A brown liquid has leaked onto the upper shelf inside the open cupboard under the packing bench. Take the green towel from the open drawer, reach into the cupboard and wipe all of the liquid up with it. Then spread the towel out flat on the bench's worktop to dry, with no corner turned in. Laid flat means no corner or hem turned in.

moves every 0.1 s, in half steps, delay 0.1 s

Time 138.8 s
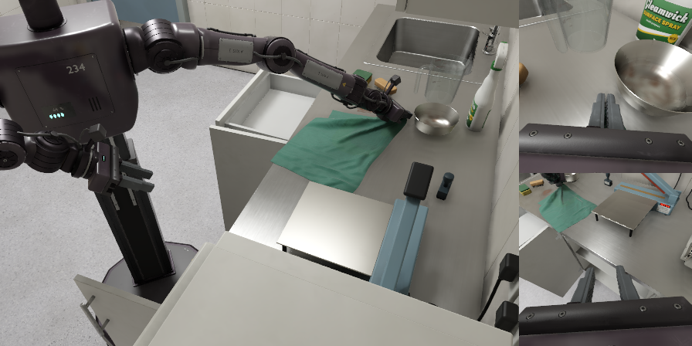C544 R434664414576562520526500403032e313631371 L620719542578554532538500407010e504638506

hold
hold
hold
hold
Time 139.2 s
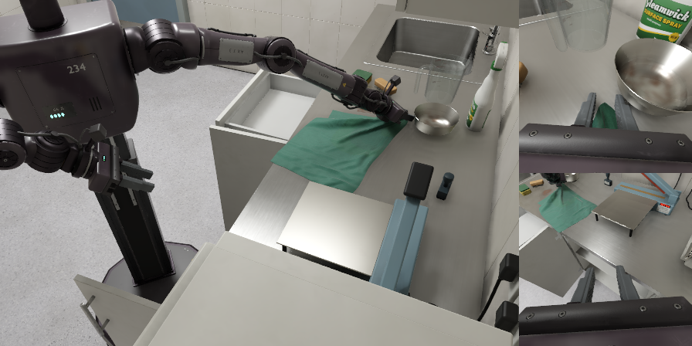C544 R434664414576562520526500403032e312631371 L620719542578555532538500407028e504638506

L496496501
hold
L489488498
L476472492
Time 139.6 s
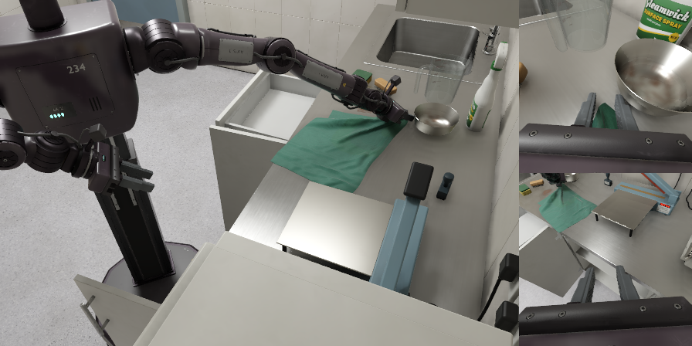C544 R434664414576562520526500403032e312631371 L620719542578555532538500407028e504638506

L464462488
L457460486
L457462488498498501500
L461476497497484503500
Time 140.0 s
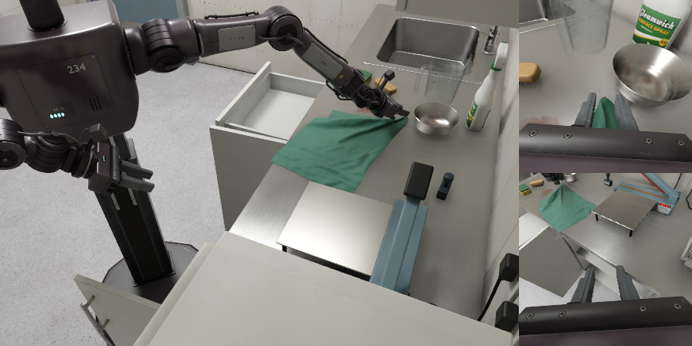C544 R434664414576562520526500403032e312631371 L613711539578554532538500407028e508619505

L463490509495470504500
L461496515493466505500
L458496513493466505500
L456496514495466504500
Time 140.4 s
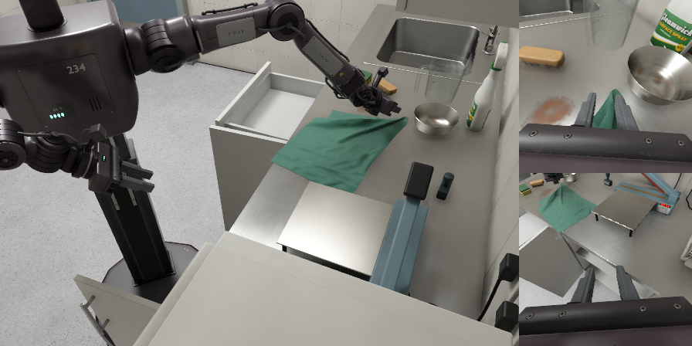C544 R434664414576562520526500403032e313631371 L605709541568558545556498417028e509610501

L452494515497464503500
L450494514497464503500
L448494515495466504500
L446496516495466504500
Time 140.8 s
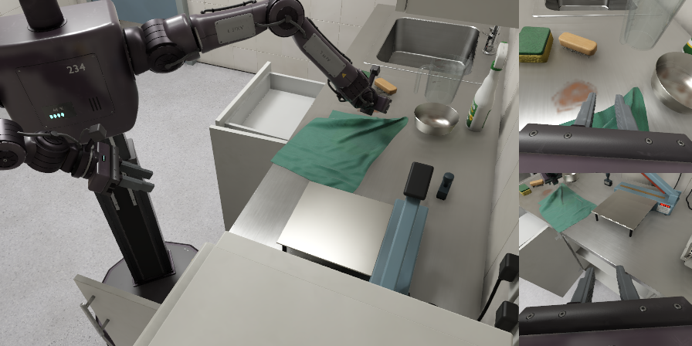C544 R434664414576562520526500403032e312631371 L595708544552561559576497435028e509608500

L442496517497466503500
L436496517497464503500
L435494520499464503500
L432494519499466503500
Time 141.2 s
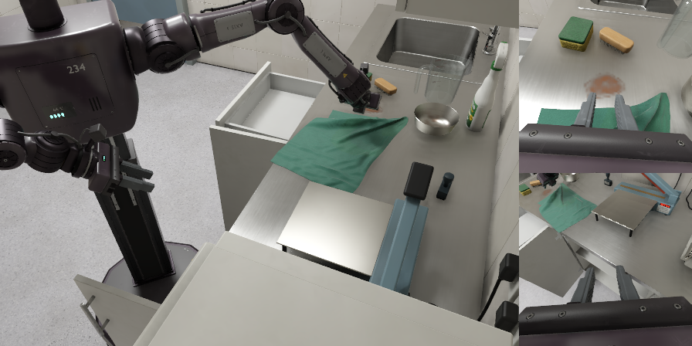C544 R434664414576562520526500403032e313631371 L582708547534564569591497458028e509607500

L428496518497466503500
L426496519497464503500
L426496519499464503500
L426498519499466503500
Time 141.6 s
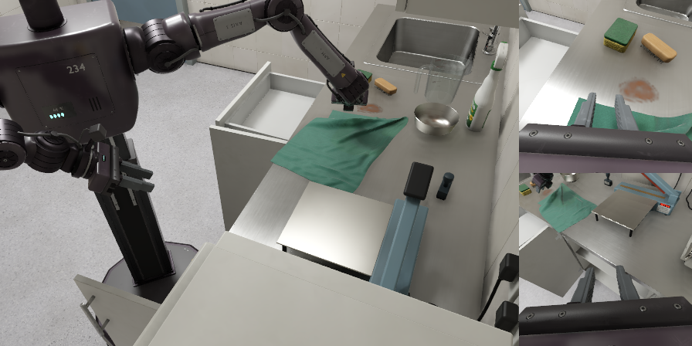C544 R434664414576562520526500403032e313631371 L567707551513566574599499484028e509605500

L433498516497468503500
L459498509
L486498503500494500500
hold
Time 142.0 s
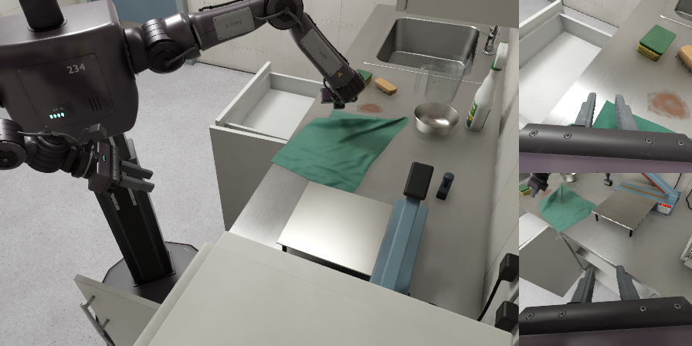C544 R434664414576562520526500403032e313631371 L556707553499567574600500501028e508604501

hold
L505516509500488500509
L508532516499474498500
L505534519500474500500
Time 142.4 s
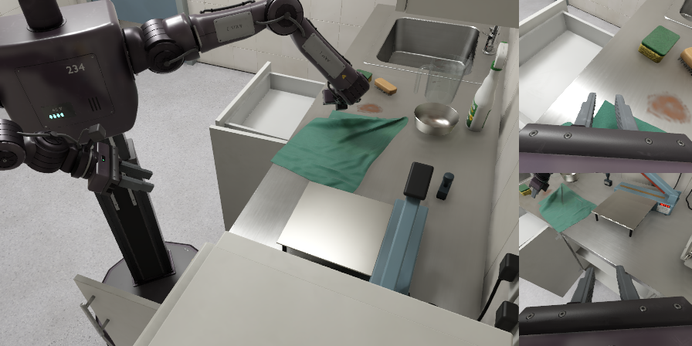C544 R434664414576562520526500403032e313631371 L557710554494567574600500509028e509608502

L504528518500480500500
L497528514500484500500
L490528508500490500500
L492526501
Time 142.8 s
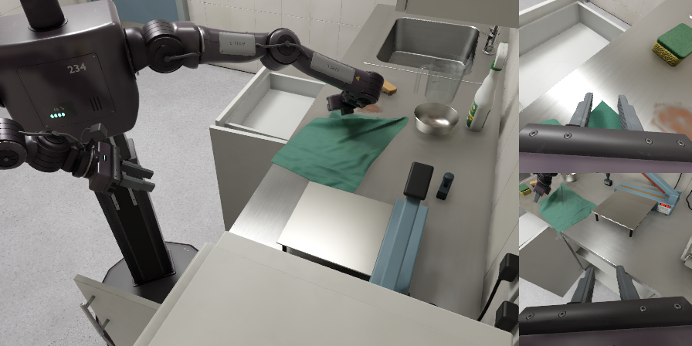C544 R434664415576562520526500403032e313631371 L558718557482567572597501523037e507632503

L496514500
hold
hold
hold
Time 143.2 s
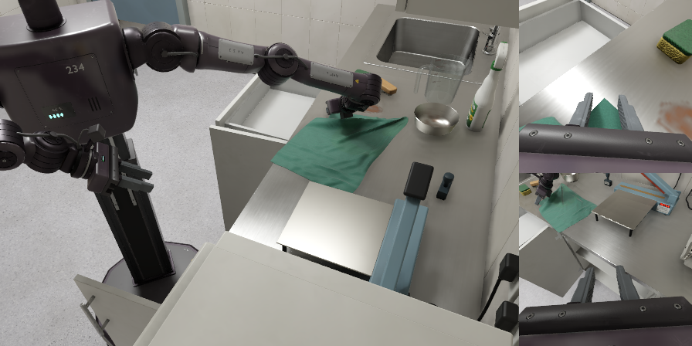C544 R434664414576562521526500403032e312631371 L558720557482566573597500524037e506640497

L496504501498500501463
hold
hold
hold
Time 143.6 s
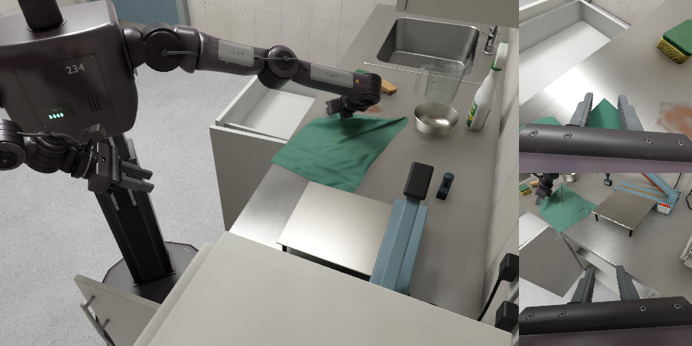C544 R434664414576562520526500403032e313631371 L558720557482566573597500524035e506642496

hold
hold
L492504501
hold
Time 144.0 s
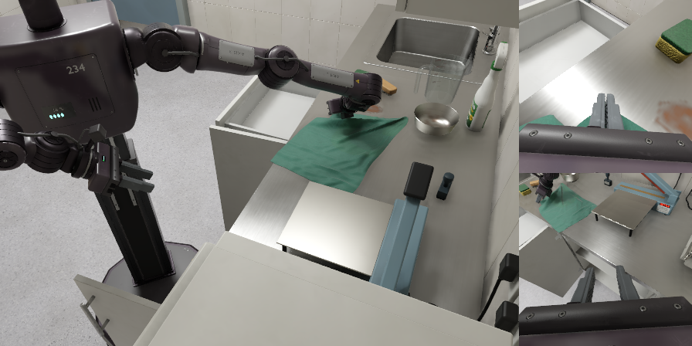C544 R434664414576562520526500403032e313631371 L559720557482566573597500524002e506641496

hold
hold
L496490506497504499500e506462538
L503474508497508499500e507430553
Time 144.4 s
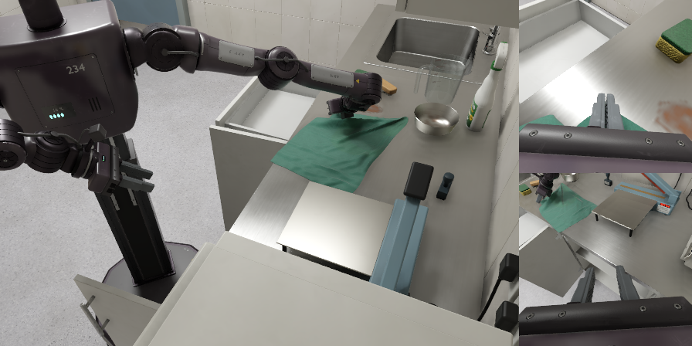C544 R434664414576562521526500403032e313631371 L559720557482567572597500524002e506642495

L504462511499510498500
L505458507499512498500
L510446509499516498500
L514440516497518499500
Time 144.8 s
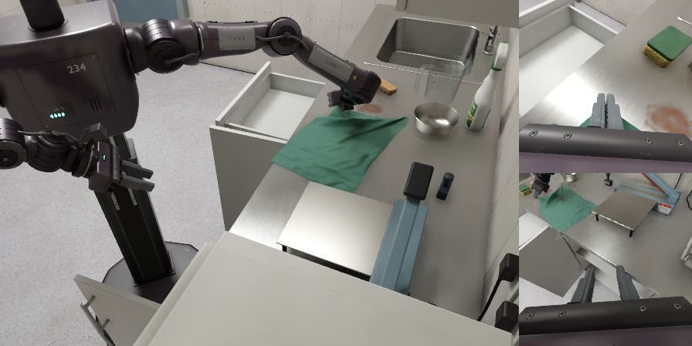C544 R434664415576562520526500403032e313631371 L561713559489567573599499515002e508625504

L515440524497516499500
L518444532500514500500
L522448537500512500500
L521456535500510500500
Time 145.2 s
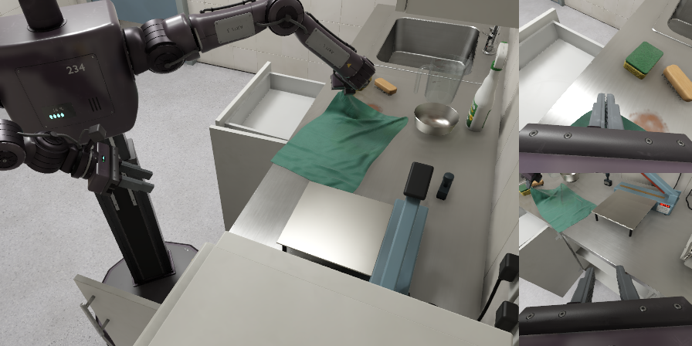C544 R434664414576562520526500403032e312631371 L565700564498568574600500503002e509607501

L512472521499508498500
hold
hold
hold
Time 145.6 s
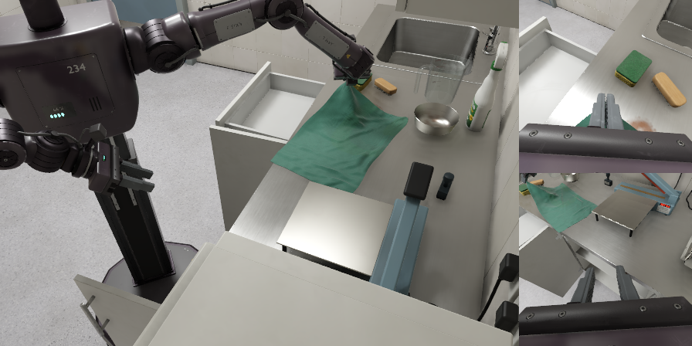C544 R434664414576562520526500403032e313631371 L568695568501568573600499499002e508602500

hold
hold
hold
L498500501
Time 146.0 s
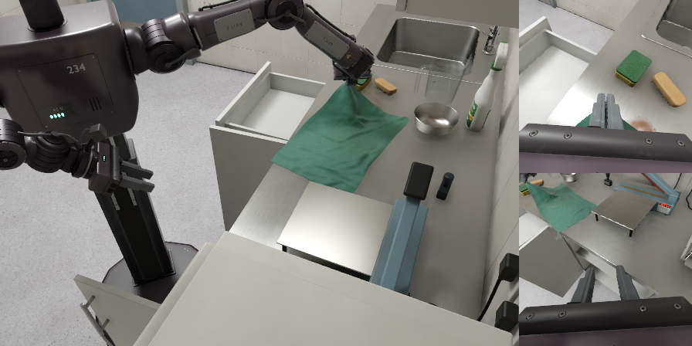C544 R434664414576562520526500403032e313631371 L568695568501568573600499499002e508602500

hold
L496498501
hold
L496498501500500500500
